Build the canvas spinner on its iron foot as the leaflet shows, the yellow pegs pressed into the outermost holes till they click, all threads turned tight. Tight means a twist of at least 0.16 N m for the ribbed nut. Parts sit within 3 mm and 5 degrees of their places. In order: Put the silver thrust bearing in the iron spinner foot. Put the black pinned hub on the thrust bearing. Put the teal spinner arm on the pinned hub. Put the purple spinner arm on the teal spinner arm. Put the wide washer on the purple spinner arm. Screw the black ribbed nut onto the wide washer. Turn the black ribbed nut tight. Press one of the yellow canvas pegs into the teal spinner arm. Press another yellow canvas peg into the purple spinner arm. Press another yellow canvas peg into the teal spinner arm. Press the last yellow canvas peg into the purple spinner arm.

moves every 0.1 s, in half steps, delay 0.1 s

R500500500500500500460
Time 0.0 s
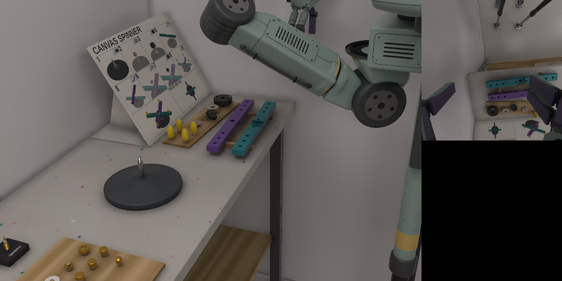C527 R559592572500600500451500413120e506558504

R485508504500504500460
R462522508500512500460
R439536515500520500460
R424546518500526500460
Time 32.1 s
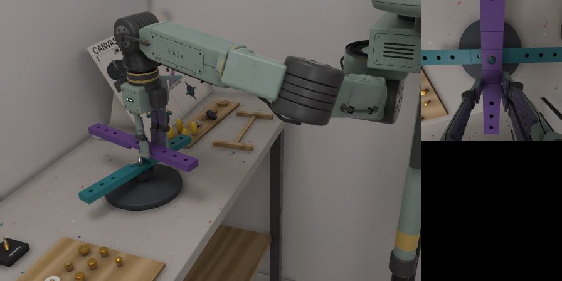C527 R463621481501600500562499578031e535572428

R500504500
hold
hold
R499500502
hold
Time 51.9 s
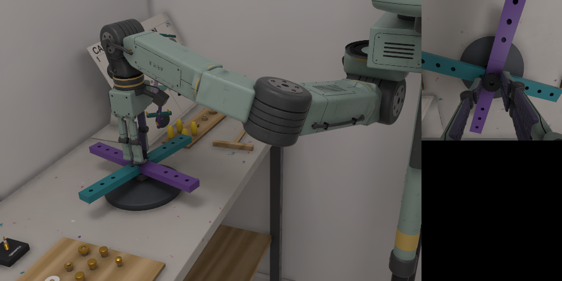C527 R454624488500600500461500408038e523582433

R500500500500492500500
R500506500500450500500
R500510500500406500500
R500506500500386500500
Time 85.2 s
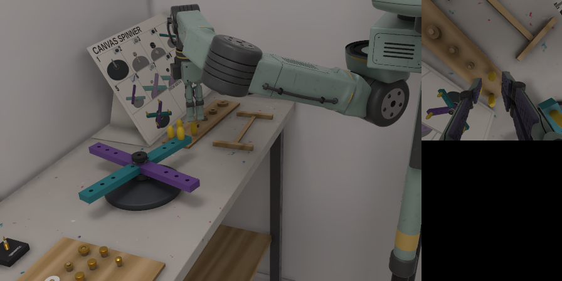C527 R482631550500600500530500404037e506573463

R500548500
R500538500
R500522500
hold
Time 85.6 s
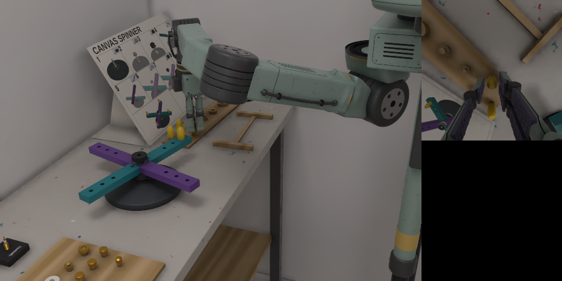C527 R482640550500600500530500405027e505576463

hold
R501498498500500500486
hold
R500500500
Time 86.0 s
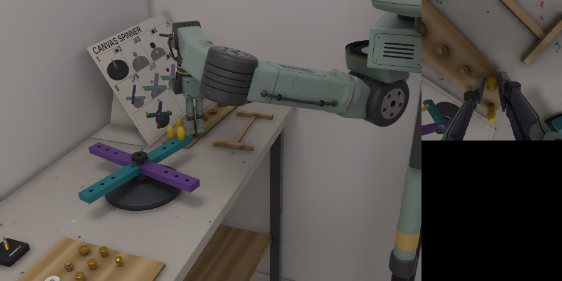C527 R482640550500600500530500405024e505576463

hold
hold
hold
R500500500500500500492
R500490500500500500492
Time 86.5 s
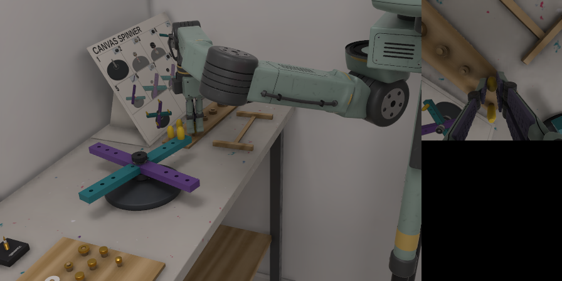C527 R482640550500600500530500405016e505576463

R498476499500500500492
R490454493
R478440485500496500500
R452446465500486500500
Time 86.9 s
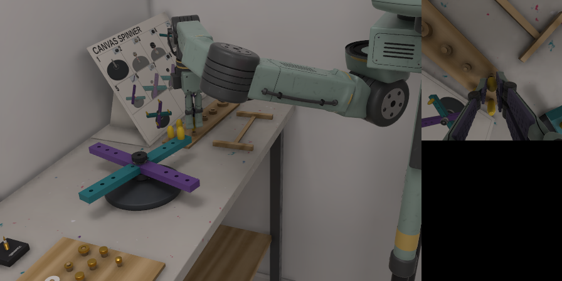C527 R481635550500600500530500404016e506574462

R428462447500476500500
R413476437498472499500
R411484436498472499500
R409486435499472502500
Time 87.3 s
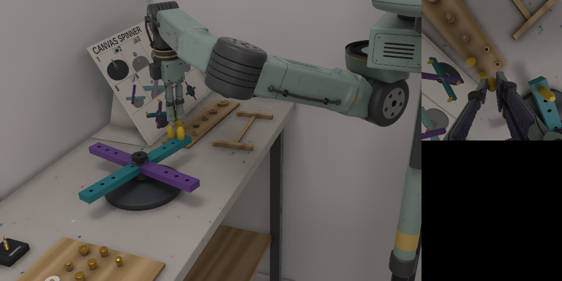C527 R465625538501600500546500411016e508572459

R411486436499472502500
R412486434499472502500
R409488435499472502500
R409488435499472502500
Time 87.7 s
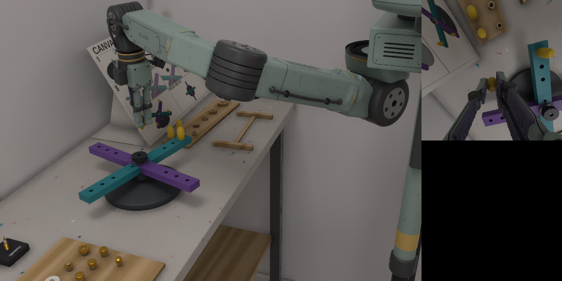C527 R446622523501600500564500423016e508573459

R415490438499474502500
R431498450499478502500
R449506464498482504500
R473510482498490504500
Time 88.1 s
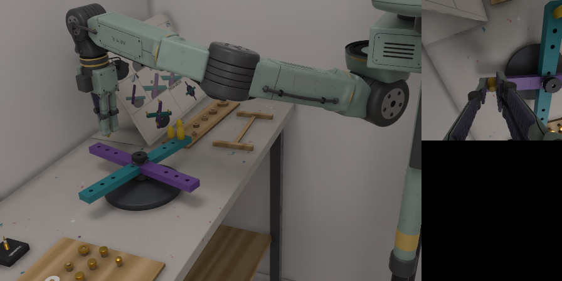C527 R431621512501600501576500434016e505575463

R491510496
hold
hold
R500500500
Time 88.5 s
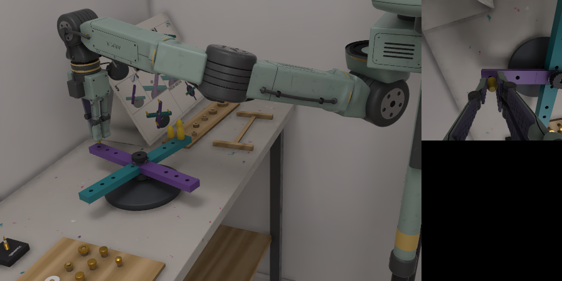C527 R427622509500600500578500438016e504576464

hold
R500502500
R500510500
R498516499
R498518499497500496500
R497518501496500494500
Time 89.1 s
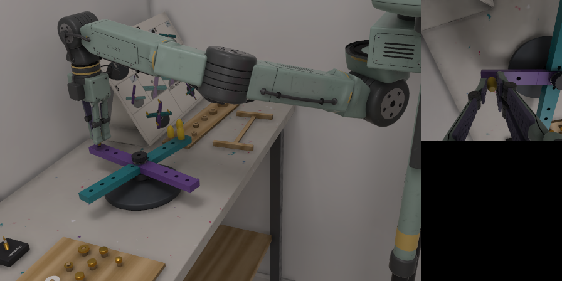C527 R427624509500600500578500438016e504576464

R496512503496500496500
R496506504496500498500
R496504504498500499500
R496506504499500497500
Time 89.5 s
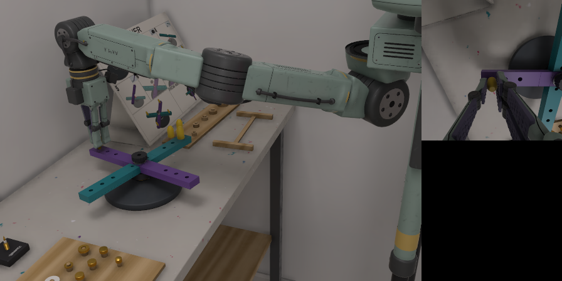C527 R426627510503600497578496438016e502578467

R496512503499500497500
R499520502496500498500
R499528502496500498500
R499530502497500496500
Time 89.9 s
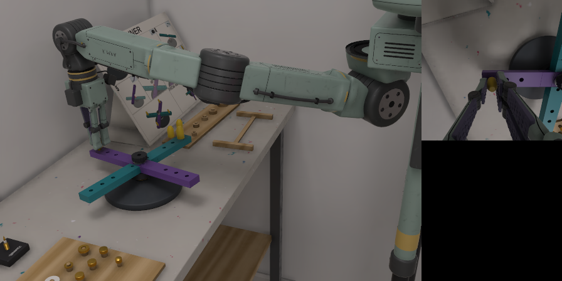C527 R426628510505600496578493438016e501579470

R498526499
hold
hold
R500506500504500502500
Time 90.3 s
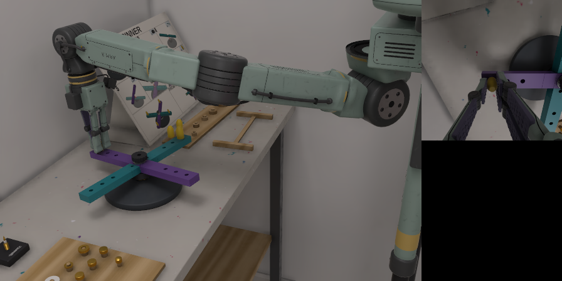C527 R426630510506600494578491438016e501580471

R500494500506500505500
R501488498507500508500
R501486498508500511516
hold
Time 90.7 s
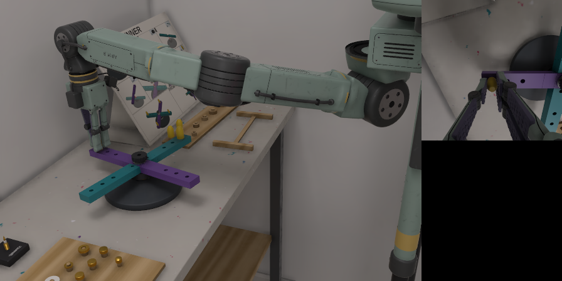C527 R426629510503600497578496438016e502579467

hold
hold
R502494501
R504470502
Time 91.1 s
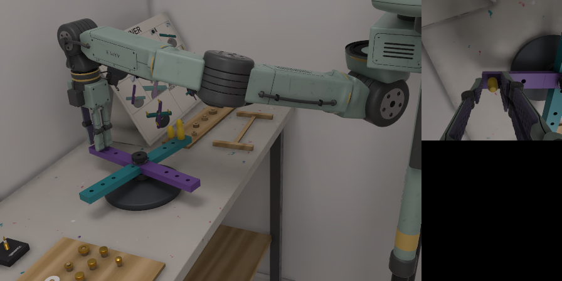C527 R426628510500600500578500438032e503578464

R507446504500496500504
R529444519500482500500
R554460536500466500500e520462487
R571486546500456500500e525466477
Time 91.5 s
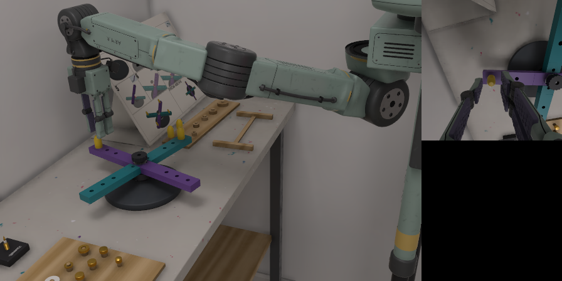C527 R429619512500600500582500443036e505574465

R577508552500452500500
R580520555501450498500e513494478
R580522560501448498500e504508484
R575524564501448498500e495518493
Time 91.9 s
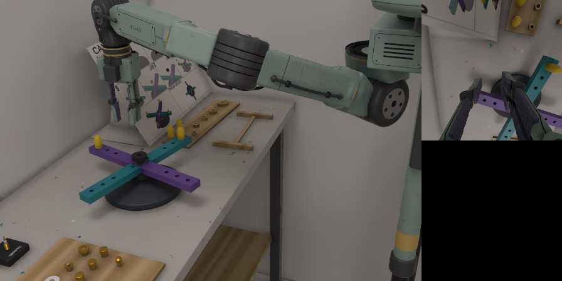C527 R445619523499600499597501474036e509568460

R569524568501448498500e488520505
R566524575501448498500e488508519
R558522576501450498500e481514529
R555524578500448500500e476522535
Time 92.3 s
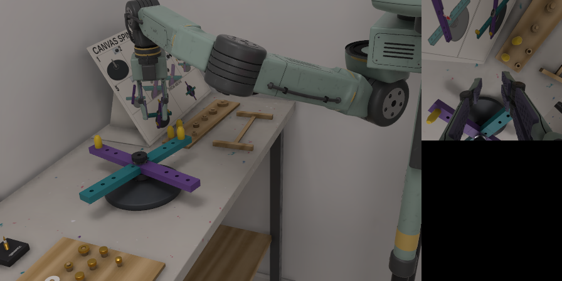C527 R462624539500600499598500517036e506571463

R549526576502450501500
R537526561503460499500
R524522541501468498500
R513514520501482498500
